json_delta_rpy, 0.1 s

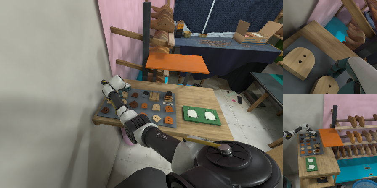R 665 -255 29, 0 0 -100, 75 -67 0, 74, tips 15 2 125, 23 91 126, 6 92 125, -10 40 66, -21 39 59. Base. Head -31 44. Camera 63 -46 624, 62 -38 -69, -52 -85 0

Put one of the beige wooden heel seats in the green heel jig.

{"arm": {"grip": 0.75, "thumb": {"thumb_x": 0.1, "thumb_y": 2.4, "thumb_z": -0.5}, "index": {"index_x": 0.0, "index_y": -2.1, "index_z": -0.5}, "middle": {"middle_x": 0.0, "middle_y": -2.7, "middle_z": -0.2}}}
